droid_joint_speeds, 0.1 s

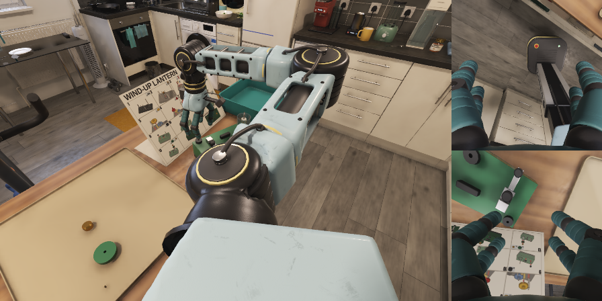R joints 75 126 -81 104 -83 85 87, 211 -614 203, 0 -1 -100, 32 95 -1, 58, tips 19 -37 131, 19 37 131, -19 37 131, -19 -37 131. L joints 125 68 -94 129 -61 104 -26, 328 226 344, 0 0 -100, 0 -100 0, 112, tips 19 66 131, 19 -66 131, -19 -66 131, -19 66 131. Torso joints 798. Base. Head -83 44. Camera 61 -83 623, 9 -71 -69, -99 -12 0

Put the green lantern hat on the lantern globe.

[-0.09, -0.35, 0.17, 0.51, -0.06, -0.05, 0.06, 0.48, 0.000, 0.000, 0.000, 0.000, 0.000, 0.000, 0.000, 0.000, 0.000, 0.000, 0.000, 0.000, 0.00, 0.00, 0.00, 0.00, 0.00, 0.00, 0.00, 0.00, 0.000, 0.000, 0.000, 0.000, 0.000, 0.000, 0.000, 0.000, 0.000, 0.000, 0.000, 0.000, 0.000, 0.000, 0.000, 0.00, 0.00, 0.00]
